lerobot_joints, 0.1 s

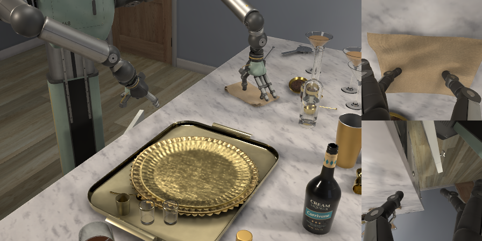R joints 99 4 -122 98 -23 24 -16, 370 172 55, -36 51 -78, -87 -49 9, 78, tips 0 -49 145, 23 103 129, 0 47 147, -23 102 129. L joints -56 107 26 77 -60 16 103, 440 642 19, 1 0 -100, -99 -16 -1, 86, tips 0 53 145, 23 -103 129, 0 -51 147, -23 -103 129. Torso joints 814. Camera 1801 -417 861, -77 40 -50, 46 89 0
{"right_j1.pos": 99.1, "right_j2.pos": 3.9, "right_j3.pos": -121.8, "right_j4.pos": 98.0, "right_j5.pos": -23.0, "right_j6.pos": 23.6, "right_j7.pos": -15.9, "right_grip.pos": 62, "right_thumb_x.pos": 0.0, "right_thumb_y.pos": -48.8, "right_thumb_z.pos": 145.1, "right_index_x.pos": 23.0, "right_index_y.pos": 102.7, "right_index_z.pos": 129.1, "right_middle_x.pos": 0.0, "right_middle_y.pos": 47.1, "right_middle_z.pos": 146.5, "right_ring_x.pos": -23.0, "right_ring_y.pos": 102.5, "right_ring_z.pos": 129.0, "left_j1.pos": -55.7, "left_j2.pos": 107.3, "left_j3.pos": 25.5, "left_j4.pos": 77.2, "left_j5.pos": -60.1, "left_j6.pos": 15.8, "left_j7.pos": 102.5, "left_grip.pos": 68, "left_thumb_x.pos": 0.0, "left_thumb_y.pos": 53.1, "left_thumb_z.pos": 144.6, "left_index_x.pos": 23.0, "left_index_y.pos": -102.8, "left_index_z.pos": 129.1, "left_middle_x.pos": 0.0, "left_middle_y.pos": -50.9, "left_middle_z.pos": 146.6, "left_ring_x.pos": -23.0, "left_ring_y.pos": -102.7, "left_ring_z.pos": 129.2, "t1.pos": 813.5}

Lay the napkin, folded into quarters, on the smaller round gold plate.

{"right_j1.pos": 99.1, "right_j2.pos": 3.8, "right_j3.pos": -121.8, "right_j4.pos": 98.0, "right_j5.pos": -23.0, "right_j6.pos": 23.6, "right_j7.pos": -15.9, "right_grip.pos": 63, "right_thumb_x.pos": 0.0, "right_thumb_y.pos": -49.2, "right_thumb_z.pos": 145.1, "right_index_x.pos": 23.0, "right_index_y.pos": 103.1, "right_index_z.pos": 129.1, "right_middle_x.pos": 0.0, "right_middle_y.pos": 47.5, "right_middle_z.pos": 146.5, "right_ring_x.pos": -23.0, "right_ring_y.pos": 102.6, "right_ring_z.pos": 129.0, "left_j1.pos": -55.0, "left_j2.pos": 107.3, "left_j3.pos": 24.3, "left_j4.pos": 77.7, "left_j5.pos": -59.5, "left_j6.pos": 16.1, "left_j7.pos": 97.2, "left_grip.pos": 67, "left_thumb_x.pos": 0.0, "left_thumb_y.pos": 52.6, "left_thumb_z.pos": 145.4, "left_index_x.pos": 23.0, "left_index_y.pos": -102.8, "left_index_z.pos": 129.2, "left_middle_x.pos": 0.0, "left_middle_y.pos": -51.0, "left_middle_z.pos": 146.7, "left_ring_x.pos": -23.0, "left_ring_y.pos": -102.7, "left_ring_z.pos": 129.3, "t1.pos": 813.4}
